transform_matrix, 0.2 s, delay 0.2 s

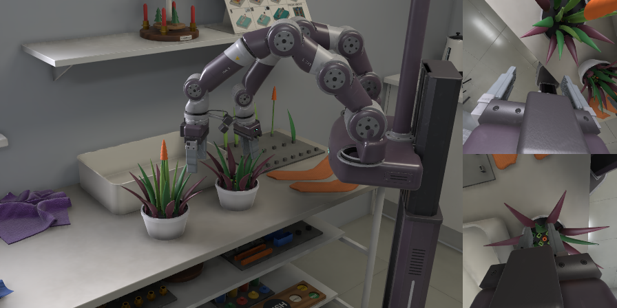R 422 -105 183, -14 -16 -98, -77 64 0, 33. L 524 238 283, 0 0 -100, 0 -100 0, 94. Base. Camera 143 1649 922, 18 -90 -39, -98 -20 2
right matrix: -0.624 -0.769 -0.139 0.422 -0.752 0.639 -0.163 -0.105 0.214 0.003 -0.977 0.183; gripper: 0.033
left matrix: 1.000 0.000 -0.003 0.524 0.000 -1.000 0.000 0.238 -0.003 0.000 -1.000 0.283; gripper: 0.094
base: 0.000 0.000 0.000

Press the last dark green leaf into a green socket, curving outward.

right matrix: -0.471 -0.876 -0.107 0.374 -0.855 0.483 -0.190 -0.176 0.219 0.002 -0.976 0.218
left matrix: 1.000 0.000 -0.003 0.523 0.000 -1.000 0.001 0.238 -0.003 -0.001 -1.000 0.283
